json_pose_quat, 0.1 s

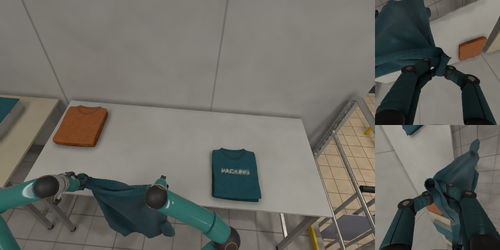R 472 -170 420, 57 7 -82, -81 23 -54, 0, tips 0 -4 142, 12 4 143, -12 6 144. L 469 159 423, 57 0 -82, 31 93 21, 0, tips 0 11 144, 12 -2 145, -12 -1 147. Base. Camera 6 -286 1332, 67 3 -74, 8 -100 4
{"right": {"position": [0.472, -0.170, 0.420], "rotation": [0.255, -0.601, 0.741, -0.159], "gripper": 0.000, "thumb": [0.000, -0.004, 0.142], "index": [0.012, 0.004, 0.143], "middle": [-0.012, 0.006, 0.144]}, "left": {"position": [0.469, 0.159, 0.423], "rotation": [0.295, 0.183, 0.936, 0.056], "gripper": 0.000, "thumb": [0.000, 0.011, 0.144], "index": [0.012, -0.002, 0.145], "middle": [-0.012, -0.001, 0.147]}, "base": [0.000, 0.000, 0.000]}

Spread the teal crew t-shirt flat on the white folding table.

{"right": {"position": [0.472, -0.169, 0.419], "rotation": [0.252, -0.602, 0.741, -0.159], "thumb": [0.000, 0.016, 0.129], "index": [0.012, -0.011, 0.135], "middle": [-0.012, -0.011, 0.135]}, "left": {"position": [0.468, 0.159, 0.422], "rotation": [0.296, 0.172, 0.938, 0.049], "thumb": [0.000, -0.015, 0.129], "index": [0.012, 0.018, 0.134], "middle": [-0.012, 0.022, 0.132]}}
